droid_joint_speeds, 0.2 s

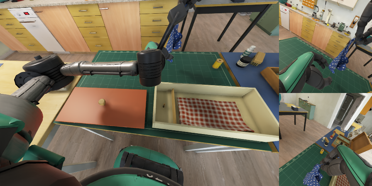R joints 132 1 -97 66 74 -112 126, 619 -5 317, 30 1 -95, 37 -92 11, 0, tips 16 40 125, 25 49 125, 6 43 123, -10 43 56, -22 42 51. L joints 84 38 -76 133 14 -100 150, 538 28 191, 65 -52 -55, -63 -78 0, 33, tips 15 -23 125, 24 -71 125, 6 -71 125, -10 -40 66, -21 -39 59. Torso joints 164. Base. Camera 186 24 422, 52 21 -83, 27 -96 -7

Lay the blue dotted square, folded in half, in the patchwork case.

[0.00, 0.00, 0.00, 0.00, 0.00, -0.01, 0.01, 1.00, 0.000, 0.000, 0.000, 0.000, 0.000, 0.000, 0.000, 0.000, 0.000, 0.000, 0.000, 0.000, 0.000, 0.000, 0.000, 0.02, -0.26, -0.01, -0.52, -0.05, 0.25, -0.08, 0.66, 0.000, 0.000, 0.000, 0.000, 0.000, 0.000, 0.000, 0.000, 0.000, 0.000, 0.000, 0.000, 0.000, 0.000, 0.000, 0.000, 0.000, 0.000, 0.00]
